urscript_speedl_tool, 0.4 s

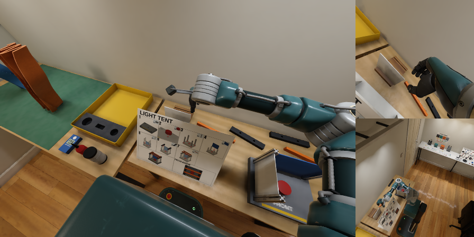R 66 420 361, -3 100 1, 8 -1 100, 32, tips 15 23 124, 21 70 125, 4 70 125, -13 71 121, -27 73 109. Base. Head 22 55. Camera 671, 0 82 57, 100 0 0

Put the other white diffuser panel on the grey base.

speedl(in_tool([0.150, 0.097, 0.054, -0.02, -0.08, 0.59]), a=5)
rq_move(169)
set_thumb([0.000, 0.000, 0.000])
set_index([0.000, 0.000, 0.000])
set_middle([0.000, 0.000, 0.000])
set_ring([0.000, 0.000, 0.000])
set_little([0.000, 0.000, 0.000])
set_base([0.000, 0.000, 0.000])
set_head([0.00, 0.00])
